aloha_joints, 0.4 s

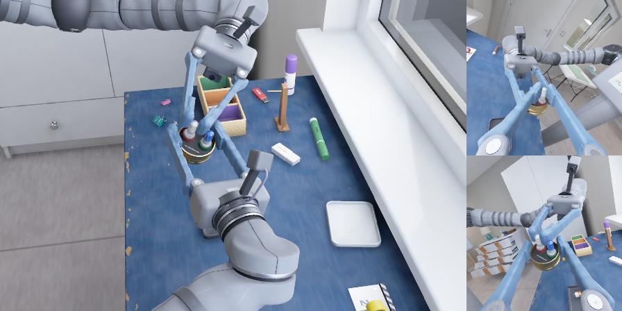R joints 42 23 -42 74 -70 87 -99, 538 17 204, -21 97 8, 96 22 -20, 55. L joints 60 25 -52 66 -84 109 -91, 541 17 234, -43 -87 -25, -86 32 40, 10. Camera 488 -600 713, 13 73 -67, 98 -17 0
[1.054, 0.432, -0.913, 1.148, -1.468, 1.901, -1.593, 0.08, 0.735, 0.409, -0.735, 1.286, -1.226, 1.516, -1.735, 0.44]

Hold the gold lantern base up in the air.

[1.039, 0.439, -0.923, 1.147, -1.474, 1.900, -1.610, 0.00, 0.738, 0.410, -0.732, 1.286, -1.221, 1.517, -1.732, 0.36]
